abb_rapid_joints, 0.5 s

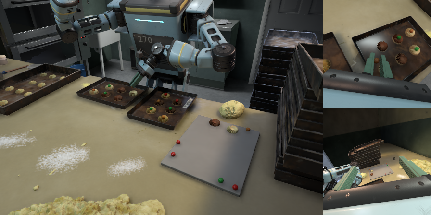R joints 93 35 -27 109 -80 59 -7, 470 -76 513, 27 96 -7, 96 -27 6, 110. L joints 91 41 -93 137 29 -66 -116, 405 43 82, 54 -46 -70, -66 -75 -1, 15. Torso joints 462. Base. Camera 1246 623 546, -77 -38 -51, -44 90 -1
T_ROB_R: MoveAbsJ [93.2,34.6,-27.1,109.4,-80.1,58.7,-6.9], vmax, fine, tool0;
T_ROB_R: g_MoveTo 110.0;
T_ROB_L: MoveAbsJ [90.8,41.0,-93.4,136.9,29.0,-66.2,-116.4], vmax, fine, tool0;
T_ROB_L: g_MoveTo 15.1;
Set_torso [461.8];
Set_base [0.0,0.0,0.0];

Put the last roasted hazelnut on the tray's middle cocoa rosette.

T_ROB_L: MoveAbsJ [88.6,25.5,-96.5,129.9,27.0,-65.3,-119.2], vmax, fine, tool0;
T_ROB_L: g_MoveTo 13.9;
